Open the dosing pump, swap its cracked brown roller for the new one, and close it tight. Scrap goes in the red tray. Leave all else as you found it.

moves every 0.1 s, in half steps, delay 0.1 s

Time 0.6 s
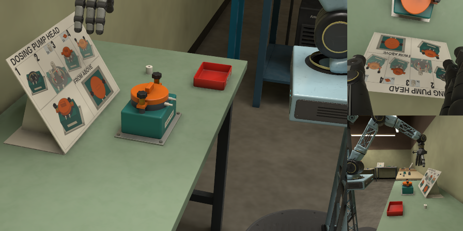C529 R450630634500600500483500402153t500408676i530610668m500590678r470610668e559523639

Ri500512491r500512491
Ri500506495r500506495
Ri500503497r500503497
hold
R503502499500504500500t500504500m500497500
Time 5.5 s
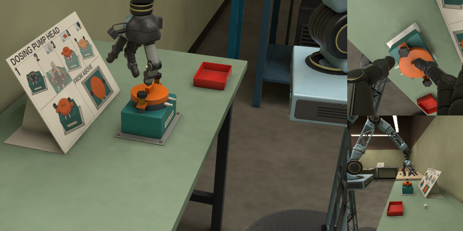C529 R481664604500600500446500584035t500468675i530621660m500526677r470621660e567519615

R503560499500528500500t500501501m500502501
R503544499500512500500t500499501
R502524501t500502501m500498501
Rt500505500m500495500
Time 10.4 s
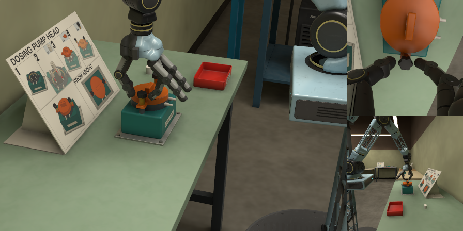C529 R481674604500600500592500462037t500469676i530624657m500529679r470624657e554528651

R500500500501594498500
R500500500500594500500
R500500500502594501500
R500500500502594501500
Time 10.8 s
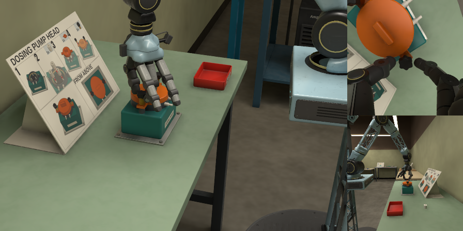C529 R481674604500600500544500410037t500469676i530624657m500529679r470624657e556526642

R500500500500594500500
R502498501500594500500
R500498500500594500500
R500500500500592500500
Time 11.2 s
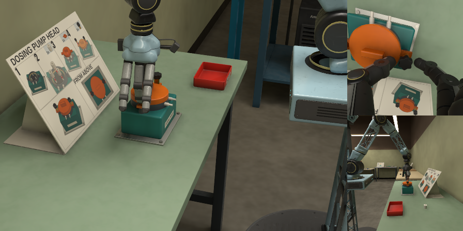C529 R481674604500600500472500404037t500469676i530624657m500528679r470624657e558524634

R500500500501592498500
R502500501503590499500
R500500500502590501500
R500500500502590501500
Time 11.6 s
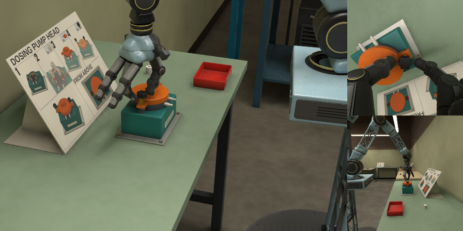C529 R481674604500600500417500445037t500469676i530624657m500528679r470624657e559523627

R500500500500590500500
R500500500500590500500t500501500m500498500
R502498501500590500500t500504500m500495500
R500498500502590501500t500505500m500494500
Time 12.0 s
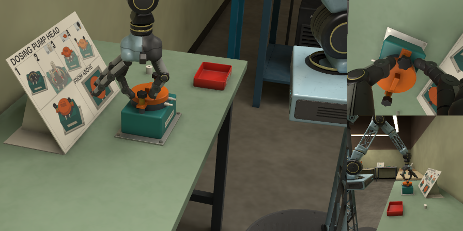C529 R481674604500600500401500512035t500469676i530624657m500528679r470624657e560522621

R500500500502578501500t500505500m500494500
R500500500500544500500t500505500
R500500500500500500500t500506498i500498502m500490496r500498502
R499500502500454500500t500512495i500494505m500479491r500494505
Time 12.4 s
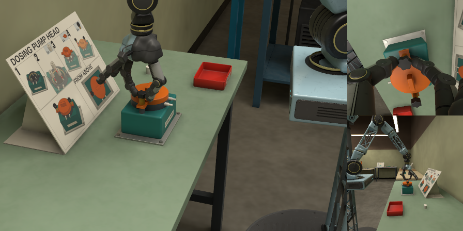C529 R481674604500600500416500554026t500474676i530624657m500523679r470624657e560522617

R500500500500422500500t500514495i500493506m500477490r500493506
R502498501500410500500i500492506m500479492r500492506
R502498501500408500500t500512496i500492506m500480493r500492506
R499498502498408499500i500492506r500492506
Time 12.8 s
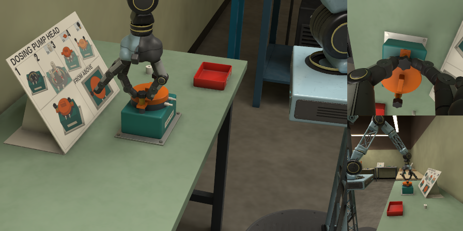C529 R481674604500600500400500499023t500475675i530616663m500521678r470616663e559523623

R499498502498408499500i500492505m500481493r500492505
R501498503500410500500t500511496i500492505m500482493r500492505
R501498503500410500500t500510497i500492505m500483494r500492505
R499498502498410499500i500492505r500492505
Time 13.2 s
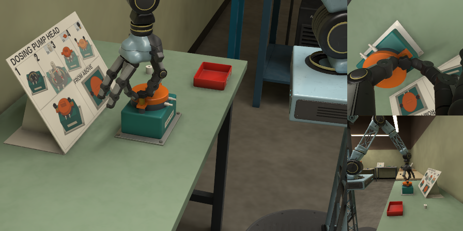C529 R481674604500600500424500435023t500475675i530607670m500521678r470607670e558523629

R499498502498408499500t500509497i500492504m500484494r500492504
R499498502500406500500i500493503r500493503
R499498502500406500500t500508497i500495502m500485494r500495502
R499498502500406500500i500496502m500485495r500496502
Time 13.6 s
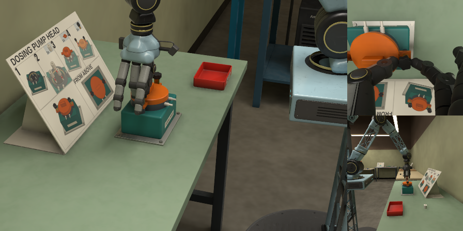C529 R481674604500600500486500401023t500475675i530597675m500521678r470597675e557524637

R499498502500406500500
R499498502498404499500
R499498502498404499500
R499498502499406502500e491514548
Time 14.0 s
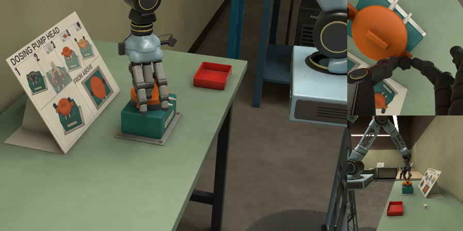C529 R481674604500600500556500417023t500475675i530594676m500522678r470594676e555526645

R499498502499406502500
R499498502500406500500
R497500501500406500500
R497498501500406500500
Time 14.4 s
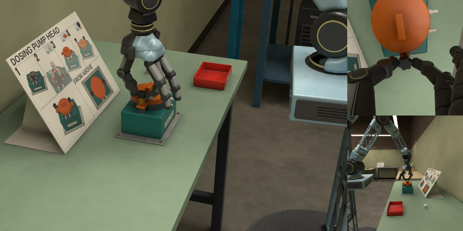C529 R481674604500600500597500475023t500475675i530594677m500522678r470594676e553530656

R499498502498406499500
R499498502498408499500t500506498m500487495
R497498501499438502500t500503499m500495498
R500500500499476502500t500499500m500501500
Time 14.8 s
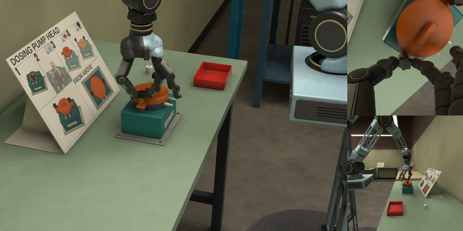C529 R481674604500600500591500542024t500475675i530594677m500522678r470594676e550535665

R500498500500496500500
Rt500499500
R500500500t500499500m500501500
Rt500498500m500502500
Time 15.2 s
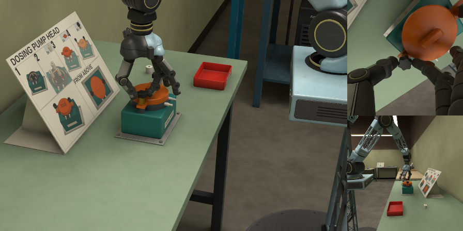C529 R481674604500600500589500547028t500473675i530594677m500524679r470594676e550535665

Rt500494500i500507497m500506500r500507497
Rt500495500i500517491r500517491
Rt500497500i500517491m500503499r500517491
R500500500500506500500i500516490r500516490
R500500500500540500500i500514490r500514490
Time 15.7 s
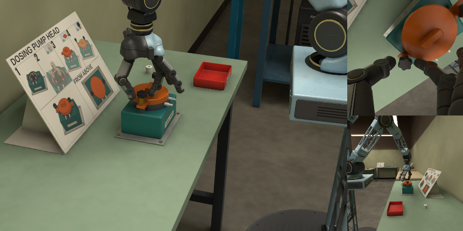C529 R481674604500600500589500546037t500469676i530610668m500529678r470610668e550535665

R500500500500576500500i500510492r500510492
R501498498500592500500i500508493r500508493
R500498500500594500500
R500500500500594500500i500503497
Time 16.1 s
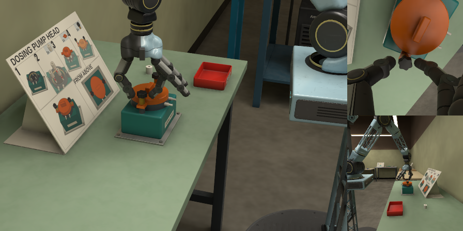C529 R481674604500600500600500491037t500469676i530622659m500529678r470622659e553530656

R500500500502594501500
R500498500503594499500r500501499
R502498501501594498500
R499500502500594500500
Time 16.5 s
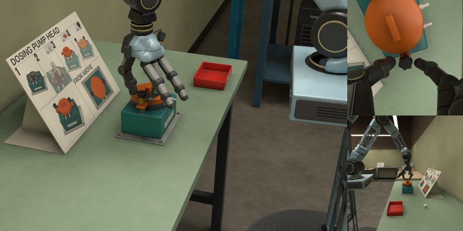C529 R481674604500600500568500427037t500469676i530624657m500529678r470624657e555527646

R500500500502594501500
R501500498502594501500
R500500500500594500500
R502500501500594500500
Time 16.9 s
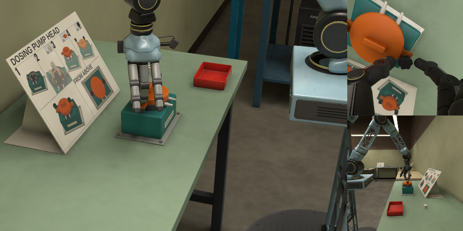C529 R481674604500600500502500400037t500469676i530624657m500529678r470625657e557524637

R500498500500594500500
R500498500500592500500
R500500500500590500500
R502500501501590498500
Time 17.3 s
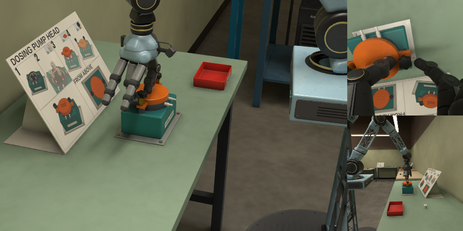C529 R481674604500600500436499424037t500469676i530624657m500529678r470625657e558523630

R502500501503590499500
R500500500502590501500
R500500500500590500500
R500498500500590500500t500501500m500499500
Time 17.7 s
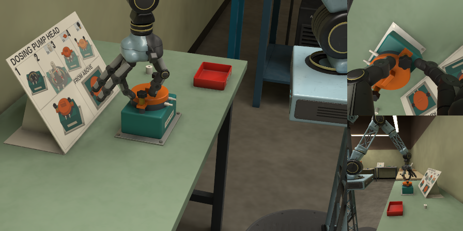C529 R481674604500600500401500483037t500469676i530624657m500529678r470625657e559523623

R500498500502590501500t500504500m500496500
R501500498502588501500
R500500500500564500500t500504500m500496500
R499500502500528500500t500504500m500496500
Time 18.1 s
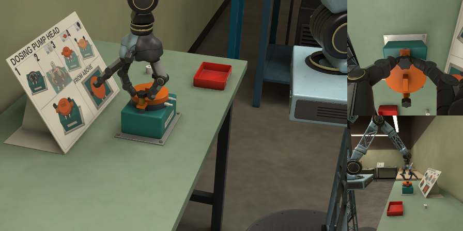C529 R481674604500600500412500548031t500472676i530624657m500526678r470625657e561522618

R500500500500482500500t500504500m500496500
R500500500500438500500t500503499i500499501m500496499r500499501
R500500500500414500500t500510496i500495505m500484494r500494505
R500500500500408500500t500517493i500493506m500473488r500493506
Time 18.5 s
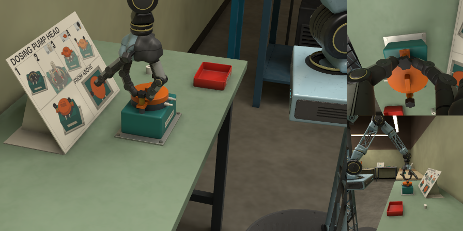C529 R481674604500600500403500526026t500474676i530624657m500523678r470624657e560522621

R500498500500408500500t500518493i500493506m500473488r500492506
R499498502498410499500t500519493i500492506m500472488r500492506
R501498503498410499500i500492506m500473488r500492506
R502498501498410499500i500492506m500473489r500492505
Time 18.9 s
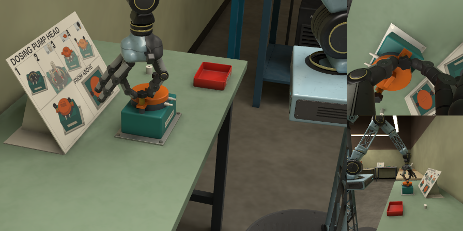C529 R481674604500600500410500457022t500476675i530615665m500521677r470615665e559523627

R500498500500410500500t500517494i500492505m500474489r500492505
R499498502500410500500i500492505r500492505
R499498502498408499500t500516494i500494504r500492505
R499498502498406499500i500493504m500475490r500492505
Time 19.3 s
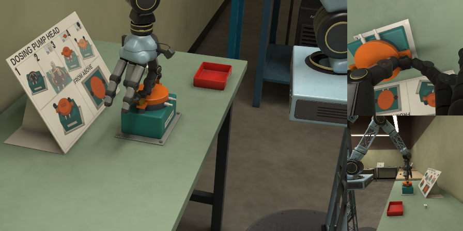C529 R481674604500600500459500409022t500476675i530606671m500521677r470605671e557524634

R499498502500406500500t500515495i500496502m500476490r500492504
R500498500500406500500i500498501
R500498500500406500500t500514495i500498501
R499498502498406499500m500477491r500497501
